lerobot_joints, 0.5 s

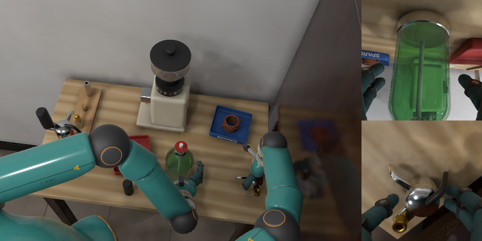R joints 94 43 -103 53 -70 64 -140, 612 -254 42, 0 0 -100, 97 -26 0, 67, tips 0 -43 146, 12 41 147, -12 41 147. L joints 121 -8 -126 79 -104 83 -118, 488 -37 89, 70 47 -53, -56 83 -1, 110, tips 0 64 145, 12 -63 147, -12 -63 147. Torso joints 464. Base. Camera 62 -255 1142, 47 25 -85, 53 -85 4
{"right_j1.pos": 94.2, "right_j2.pos": 43.4, "right_j3.pos": -102.7, "right_j4.pos": 53.0, "right_j5.pos": -70.4, "right_j6.pos": 64.4, "right_j7.pos": -139.9, "right_grip.pos": 53, "right_thumb_x.pos": 0.0, "right_thumb_y.pos": -43.2, "right_thumb_z.pos": 145.9, "right_index_x.pos": 11.5, "right_index_y.pos": 41.1, "right_index_z.pos": 146.8, "right_middle_x.pos": -11.5, "right_middle_y.pos": 41.1, "right_middle_z.pos": 146.8, "left_j1.pos": 121.1, "left_j2.pos": -8.0, "left_j3.pos": -125.7, "left_j4.pos": 78.8, "left_j5.pos": -103.6, "left_j6.pos": 83.0, "left_j7.pos": -118.4, "left_grip.pos": 88, "left_thumb_x.pos": 0.0, "left_thumb_y.pos": 64.1, "left_thumb_z.pos": 145.4, "left_index_x.pos": 11.5, "left_index_y.pos": -63.2, "left_index_z.pos": 146.9, "left_middle_x.pos": -11.5, "left_middle_y.pos": -63.5, "left_middle_z.pos": 146.6, "t1.pos": 463.7, "forward.pos": 0.0, "left.pos": 0.0, "turn_left.pos": 0.0}

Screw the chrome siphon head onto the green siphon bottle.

{"right_j1.pos": 93.5, "right_j2.pos": 42.8, "right_j3.pos": -102.6, "right_j4.pos": 52.0, "right_j5.pos": -70.6, "right_j6.pos": 63.9, "right_j7.pos": -140.2, "right_grip.pos": 49, "right_thumb_x.pos": 0.0, "right_thumb_y.pos": -39.2, "right_thumb_z.pos": 145.9, "right_index_x.pos": 11.5, "right_index_y.pos": 36.0, "right_index_z.pos": 146.8, "right_middle_x.pos": -11.5, "right_middle_y.pos": 36.0, "right_middle_z.pos": 146.8, "left_j1.pos": 120.3, "left_j2.pos": -7.5, "left_j3.pos": -126.7, "left_j4.pos": 78.4, "left_j5.pos": -104.5, "left_j6.pos": 82.1, "left_j7.pos": -118.6, "left_grip.pos": 82, "left_thumb_x.pos": 0.0, "left_thumb_y.pos": 59.1, "left_thumb_z.pos": 145.4, "left_index_x.pos": 11.5, "left_index_y.pos": -59.2, "left_index_z.pos": 146.9, "left_middle_x.pos": -11.5, "left_middle_y.pos": -58.5, "left_middle_z.pos": 146.6, "t1.pos": 463.5, "forward.pos": 0.1, "left.pos": -0.1, "turn_left.pos": 0.0}
